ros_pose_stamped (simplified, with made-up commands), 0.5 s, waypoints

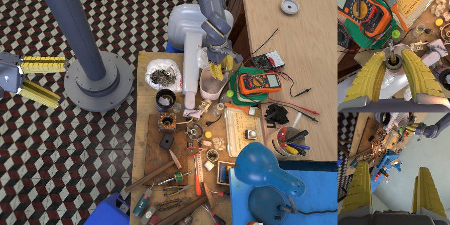R 503 -330 394, 70 56 -45, 4 59 80, 110. L 812 177 183, 40 9 -91, -4 -99 -12, 40. Camera 894 -395 952, -17 33 -93, 78 62 7
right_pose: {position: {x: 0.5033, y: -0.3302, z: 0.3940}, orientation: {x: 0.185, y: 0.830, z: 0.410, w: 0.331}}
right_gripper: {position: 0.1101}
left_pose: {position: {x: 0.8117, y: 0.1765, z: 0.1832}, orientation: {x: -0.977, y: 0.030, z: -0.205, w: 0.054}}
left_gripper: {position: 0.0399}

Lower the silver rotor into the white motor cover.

right_pose: {position: {x: 0.5032, y: -0.3302, z: 0.3938}, orientation: {x: 0.185, y: 0.830, z: 0.410, w: 0.331}}
left_pose: {position: {x: 0.8104, y: 0.1758, z: 0.1099}, orientation: {x: -0.976, y: 0.031, z: -0.207, w: 0.056}}
left_gripper: {position: 0.0306}
